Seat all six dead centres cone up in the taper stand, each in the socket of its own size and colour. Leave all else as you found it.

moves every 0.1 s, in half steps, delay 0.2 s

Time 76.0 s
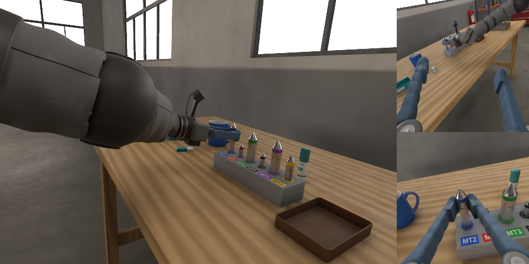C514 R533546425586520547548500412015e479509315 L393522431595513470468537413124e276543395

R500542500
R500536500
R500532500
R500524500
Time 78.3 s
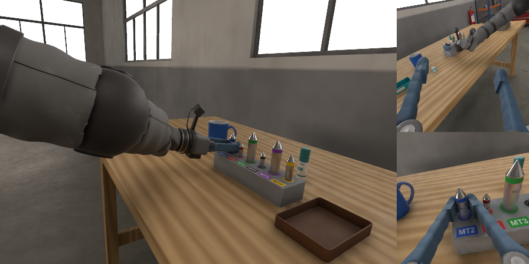C514 R533554425586519547548499412032e477513316 L393521431595513470468537413124e276543395

hold
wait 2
R493498497
R486496492
R472488485
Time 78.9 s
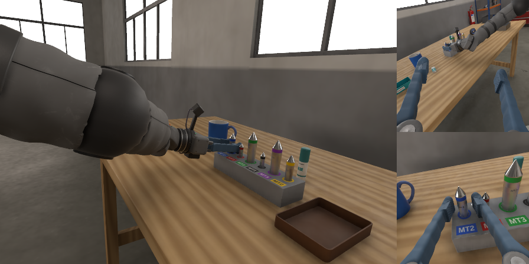C514 R532554425586520547548499412033e477513316 L393522431595513470468537413124e276543395

R456476475
R437454464e522498463
R421432457e526496458
R417416455e523494462
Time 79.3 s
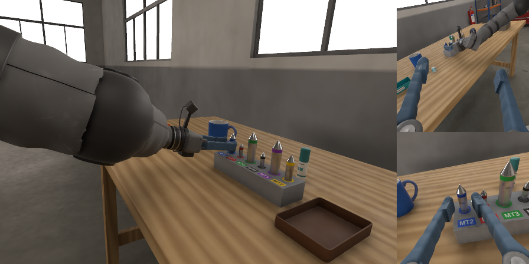C514 R525551421586520547549499413033e479513311 L393522431595513470468537413124e276543395

R423412456e516496469
R441428466
R463450478
R482474490
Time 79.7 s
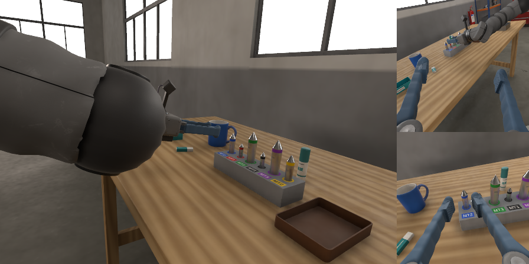C514 R512537414585520548549500413033e483512305 L393521431595513470468537413124e276543395

hold
hold
hold
R500500500
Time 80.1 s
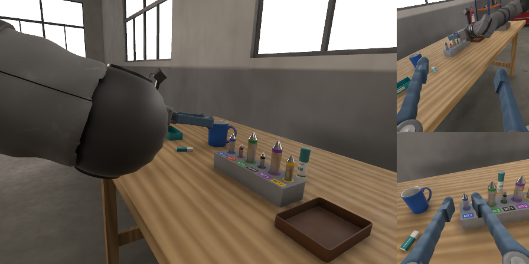C514 R510533413586520547548499412033e483512304 L393522431595513470468537413124e276543395

hold
R508510505502502499500
R521522511502502496500
R543548523503500493500
R563566533505500490500
R577580544505500490500
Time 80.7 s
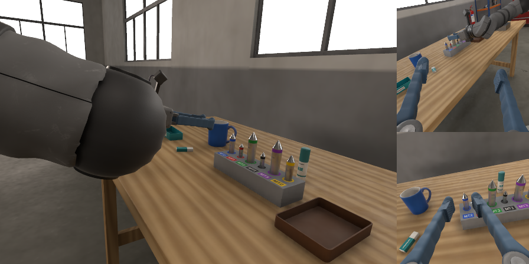C514 R512536414587518547548500412033e482513306 L393522431595513470468537413124e276543395

R581580546506498491500
R572564540506498494500
R557544530e478498537
R536524520502498499500
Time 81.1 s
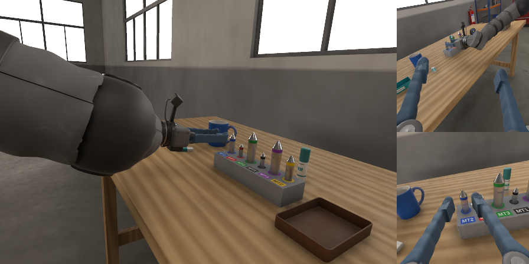C514 R525549421588511547547500412033e478515313 L393522431595513471468537413124e276543395

R522510512
R510506505
hold
hold
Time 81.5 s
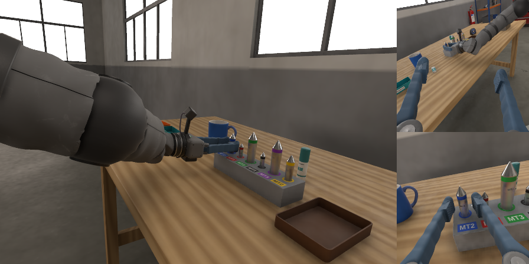C514 R531553424587510548548500412033e476515316 L393522431595513470468537413124e276543395

hold
R500500500500500500467
hold
hold
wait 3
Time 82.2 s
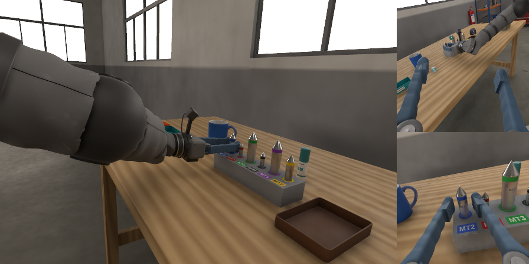C514 R531553425587510548548500412028e476515316 L393522431595513470468537413124e276543395

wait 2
R500506500
R500512500
R500518500
R500522500
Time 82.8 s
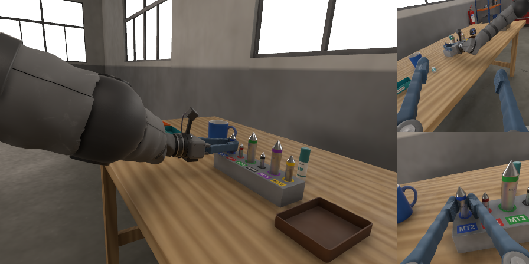C514 R531553425587510548548500412017e475515317 L393521431595513470468537413124e276543395

hold
hold
hold
hold
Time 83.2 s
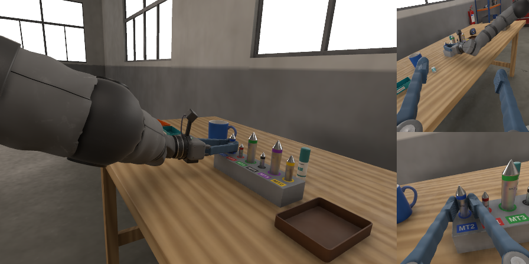C514 R532554425587508548548500412018e475516317 L393521431595513470468537413124e276543395

R497510499
R497502499
R497496499
R497488499
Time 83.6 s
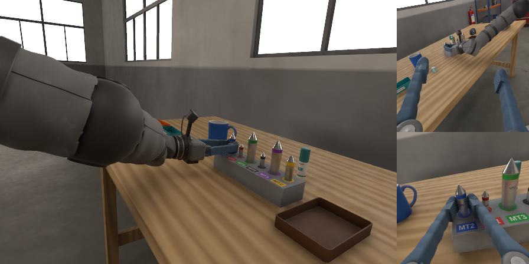C514 R532554425587509548548500412017e475515317 L393522431595513470468537413124e276543395

R497486499
hold
hold
R497492499501500497517
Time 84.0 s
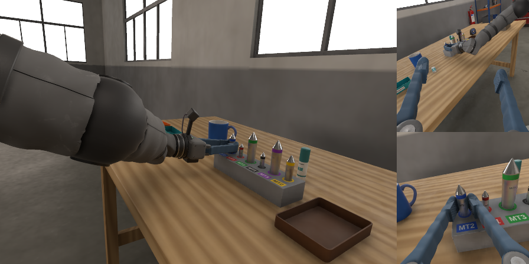C514 R532554425587511548548500412017e476515316 L393522431595513470468537413124e276543395

R497496499
hold
hold
hold
R502502499
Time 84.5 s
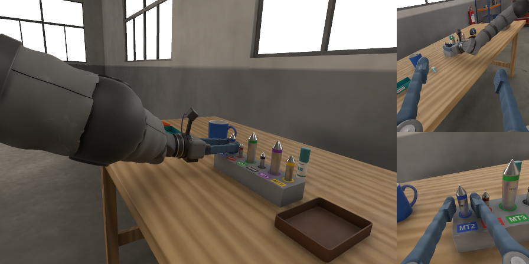C514 R531554425587510548548500412034e475515316 L393522431595513470468537413124e276543395

hold
hold
hold
R493498497
R486494492
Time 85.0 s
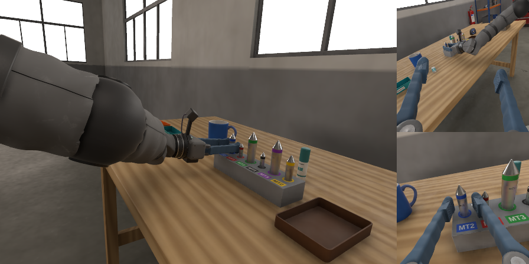C514 R531554425587510548548500412034e475515316 L393522431595513470468537413124e276543395

R472486485
R456474475
R435454465e523498462
R423432456e526496455
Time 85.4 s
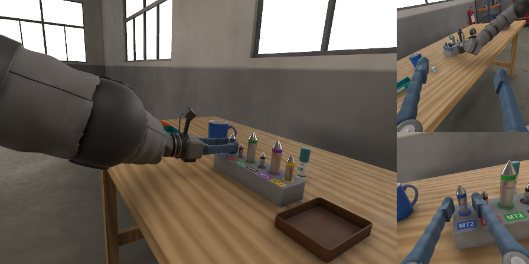C514 R528552423587510548548500412034e477516313 L393522431595513470468537413124e276543395

R417416455e524496459
R421412457e516500466
R439428467e511500479
R461450480
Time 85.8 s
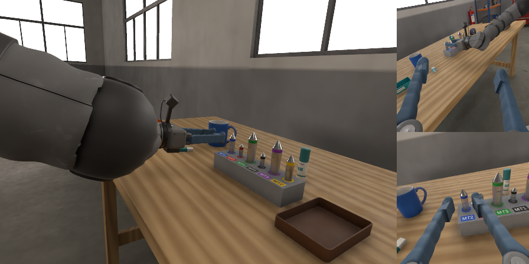C514 R515541416587511548549500413034e482515306 L393522431595513470468537413124e276543395

R482474490
hold
R499496498
hold
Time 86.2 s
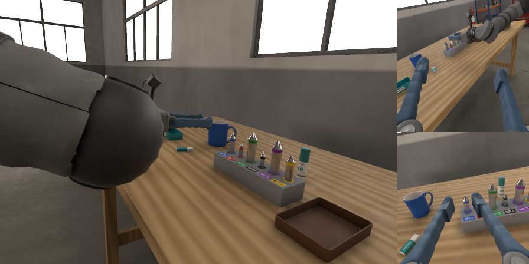C514 R508533412587511548548500412034e482515304 L393522431595513470468537413124e276543395

hold
hold
hold
hold
